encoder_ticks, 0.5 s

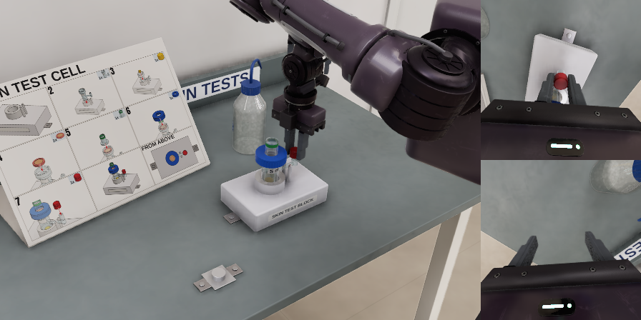R joints 112 39 -127 82 -69 20 11, 555 -286 196, 0 1 -100, 86 50 0, 81. L joints 106 -2 -125 93 -53 14 -90, 423 -45 117, -1 0 -100, -100 8 1, 22. Torso joints 890. Base. Camera -166 916 844, 51 -66 -56, -78 -63 3
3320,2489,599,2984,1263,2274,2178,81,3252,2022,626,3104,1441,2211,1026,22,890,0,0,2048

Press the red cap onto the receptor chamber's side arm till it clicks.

3317,2478,600,2975,1261,2278,2180,81,3244,2029,602,3103,1440,2198,1015,0,889,0,0,2048
